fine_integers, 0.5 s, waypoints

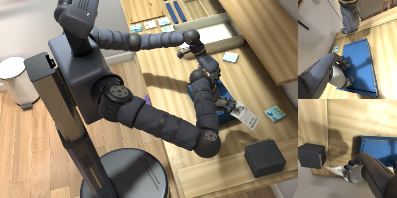R 524 -301 937, 70 -63 -33, -17 30 -94, 0, tips 15 39 124, 23 48 125, 5 51 125, -13 47 122, -27 49 109. L 543 -63 898, -4 1 -100, -32 95 2, 34, tips 15 -22 124, 21 -71 125, 4 -72 125, -13 -71 122, -27 -74 109. Base. Camera -60 -965 2030, 21 63 -75, 88 -45 -13
52426,-30146,93747,-7924,20582,-13973,0,1544,3862,12383,2273,4804,12498,475,5088,12493,-1261,4699,12199,-2748,4900,10935,54268,-6284,89803,5075,-30578,-255,3401,1459,-2225,12417,2129,-7072,12488,391,-7179,12478,-1261,-7147,12191,-2715,-7427,10915,0,0,0

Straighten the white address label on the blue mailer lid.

51300,-19510,93310,-12663,16253,-10612,0,1707,5454,11767,2037,3887,12120,485,4523,12206,-1259,4686,12197,-2754,4893,10934,59049,-3506,90823,-1268,-31409,-48,3413,1473,-2198,12419,2133,-7079,12486,392,-7160,12472,-1264,-7140,12194,-2720,-7408,10915,0,-1,0
